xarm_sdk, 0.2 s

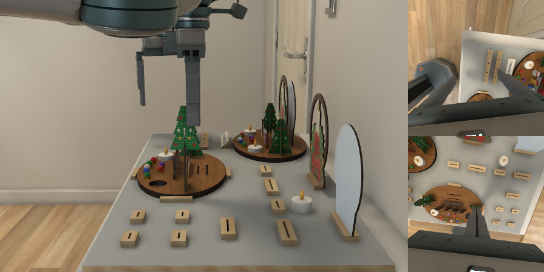R 566 -256 162, -1 0 -100, -42 -91 0, 2. L 649 122 136, 0 0 -100, 98 -17 0, 128. Camera 247 -1041 343, 39 89 -24, 92 -40 -2
right.set_servo_cartesian([565.5, -256.4, 162.2, 180.0, 0.3, -24.7])
right.set_gripper_position(16)
left.set_servo_cartesian([649.2, 122.0, 135.7, -179.9, -0.1, 80.0])
left.set_gripper_position(848)

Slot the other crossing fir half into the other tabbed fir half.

right.set_servo_cartesian([565.6, -256.6, 142.2, 179.9, 0.2, -24.7])
right.set_gripper_position(0)
left.set_servo_cartesian([649.4, 121.9, 135.6, -179.9, -0.1, 80.0])
